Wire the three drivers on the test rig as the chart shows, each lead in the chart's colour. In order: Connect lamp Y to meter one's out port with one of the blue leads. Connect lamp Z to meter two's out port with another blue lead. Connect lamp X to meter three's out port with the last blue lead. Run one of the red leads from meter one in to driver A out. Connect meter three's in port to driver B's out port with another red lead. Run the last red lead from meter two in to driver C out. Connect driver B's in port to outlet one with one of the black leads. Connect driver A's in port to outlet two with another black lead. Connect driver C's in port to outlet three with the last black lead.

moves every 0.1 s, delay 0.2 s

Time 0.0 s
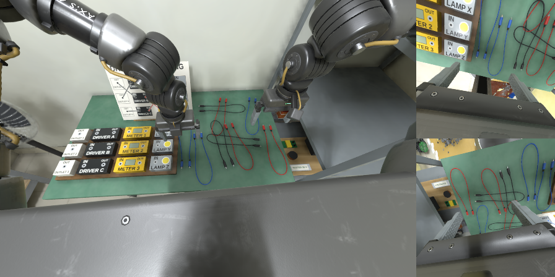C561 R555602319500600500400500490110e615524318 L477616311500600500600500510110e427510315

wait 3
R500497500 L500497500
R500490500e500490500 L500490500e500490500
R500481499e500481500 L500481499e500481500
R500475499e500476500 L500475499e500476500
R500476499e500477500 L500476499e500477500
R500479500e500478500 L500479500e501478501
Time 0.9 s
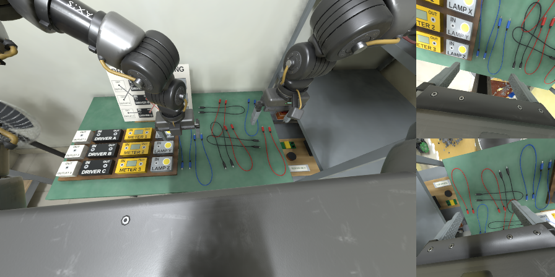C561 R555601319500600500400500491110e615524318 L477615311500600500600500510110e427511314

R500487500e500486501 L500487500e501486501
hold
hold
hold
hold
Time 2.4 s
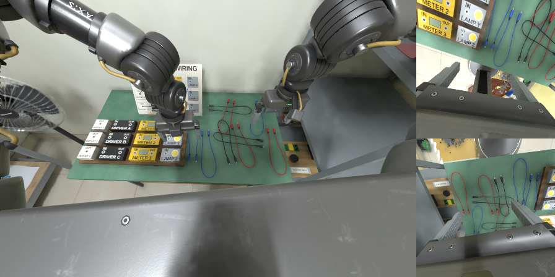C561 R555602318500600499400500491110e615523316 L477616309500600499600500510110e427510312

R504506514 B499500500
B498500503
L499499496 B497500504
B495500506
B493500507
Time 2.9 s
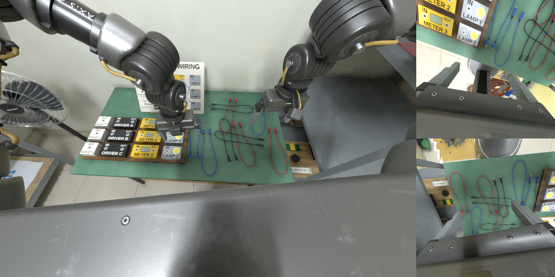C561 R555602318500600499400500491110e614524315 L476616310500600499600500510110e426510311

B492500508
B491500508
B491500508
B491500509
B491500510
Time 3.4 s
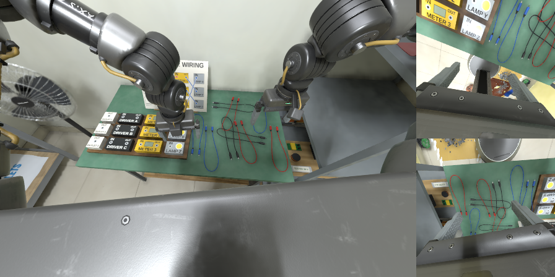C561 R555601319500600500400500490110e615524320 L477615311500600500600500510110e427510316

B490500511
B489500511
B488500511
B488500511
B489500511
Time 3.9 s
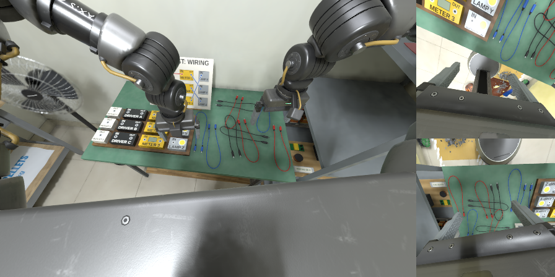C561 R555601319500600500400500491110e615524319 L477616311500600500600500510110e427510316

B489500511
B489500512
B489500511
B489500511
B489500510
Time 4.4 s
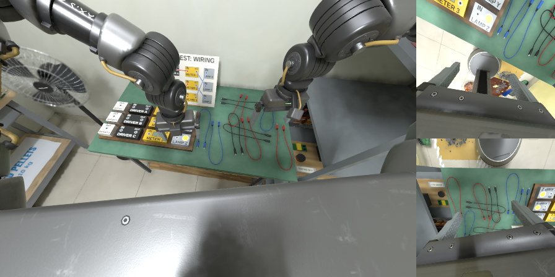C561 R555601319500600500400500491110e615524318 L477616311500600500600500510110e427510315

B490500510
B492500509
B492500508
B492500507
B493500506
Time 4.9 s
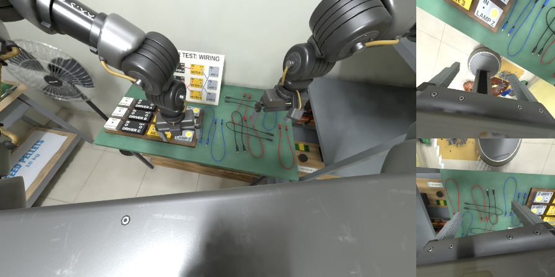C561 R555601319500600500400500491110e615524319 L477616311500600500600500510110e427510315

B495500505
B496500504
B497500503
B498500502
hold
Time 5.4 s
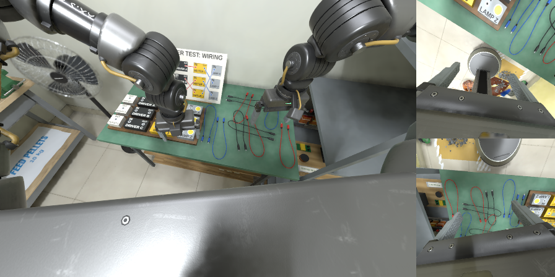C561 R555601319500600500400500491110e615524319 L477616311500600500600500510110e427510315

hold
B499500501
hold
B499500501
B498500501
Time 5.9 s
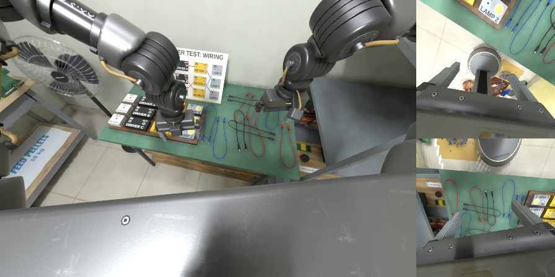C561 R555601319500600500400500491110e615524318 L477616311500600500600500510110e427510314

B498500502
B498500503
B497500503
B496500503
B496500503
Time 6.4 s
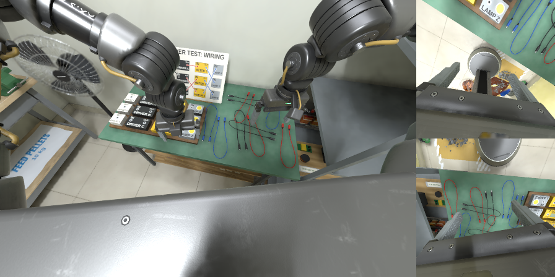C561 R555601319500600500400500491110e615524318 L477616311500600500600500510110e427510315

B497500504
B496500504
B496500504
B495500504
B495500505
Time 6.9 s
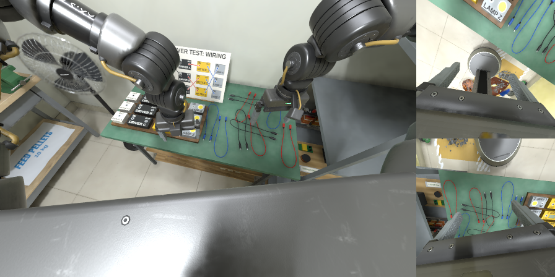C561 R555601319500600500400500491110e615524318 L477616311500600500600500510110e427510315

B495500505
B495500505
B495500505
B494500505
B493500504
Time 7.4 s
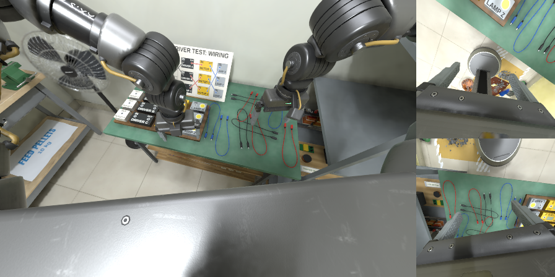C561 R555601319500600500400500491110e615524319 L477616311500600500600500510110e427510315

B492500504
B491500503
R501500495 B491500502
B491500501
B491500502
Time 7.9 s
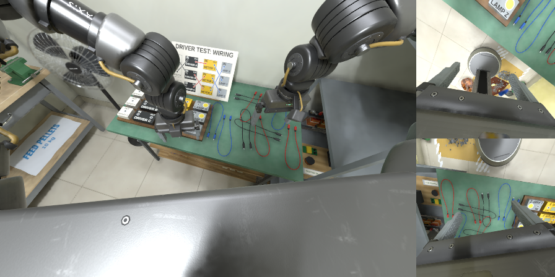C561 R555602317500600499400500491110e616523314 L477616308500600499600500510110e428510310

B493500504
B495500506
R503497461 B497500508
R503499456500497497500e490504509 L502498472 B497500508
R500500455497495497500e485488505 L499501471 B497500507
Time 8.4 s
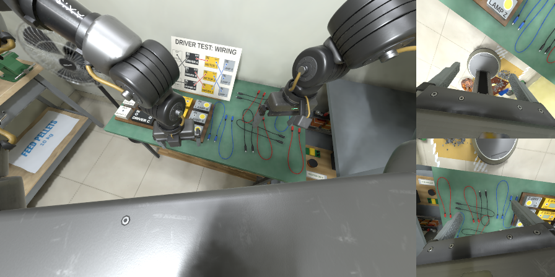C564 R556601308498600499400498493110e618520294 L478616295501600499600499507110e433506291

R507507455493496495500e483483503 L497504472497493503500 B496500505
R516513455491499492500e483489506 L494506469496492504500 B496500504
R519513454491500492500e483496509 L493506465496492505500 B496500504
R517509451493499493500e482499511 L492504461496493506500 B496500505
R516506447494499493500e482501512 L490502459 B496500505
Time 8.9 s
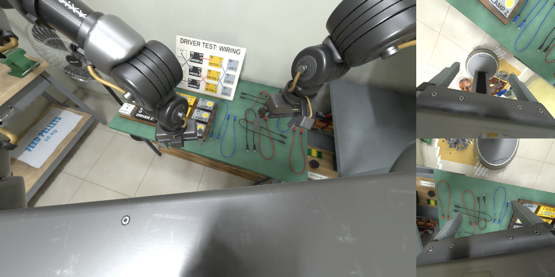C564 R555600305498600494401498490110e617510291 L481615295503600502600497508110e436506292

R515506444494499492500e481503514 L488502458497493505500 B496500505
R515506445493499492500e481505515 L487503460497492505500 B496500504
R516507447493498492500e481506516 L487504462 B497500504
R518508448493498492500e481507516 L488504464496491506500 B497500503
R518508447493498492500e481510518 L489504463 B498500502
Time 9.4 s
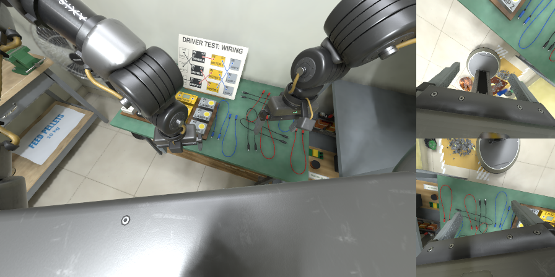C564 R556601302500599490400499491110e615503288 L480615291501600501600499508110e438505291

R519507446493499492500e482510517 L489503463 B498500502
R518506443e482510518 L488503461 B498500502
R518506443493498492500e482510518 L487503461
R517505443e481511519 L487503462496491506500 B499500501
R518506444493498492500e482513519 L487503463
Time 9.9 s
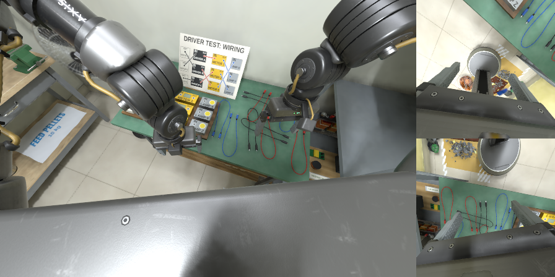C564 R556601300501599487400500491110e613500285 L479616288501600500600499508110e438505289

R519507445493498492500e482513520 B499500501
B496500504
B489500511
R518506443 L487503461 B486500515
R518504439494498491500 B490500512
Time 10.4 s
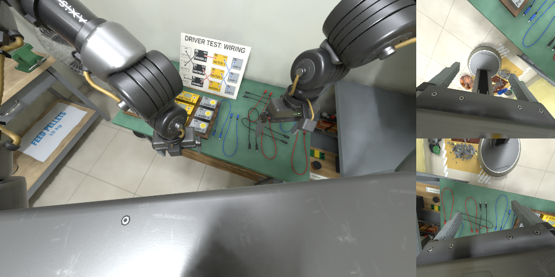C564 R557602299501599486400500491110e613499284 L479616288500600499600500509110e439505288

R518504437493498491500 B502500512
Re480512520 L487503463497490506500 B516500522
R519510453 L488505471 B530501538
R517511462493497492500 L489507479 B540502551
R511506473495496494500e486519521 L491503490497492503500 B546503559
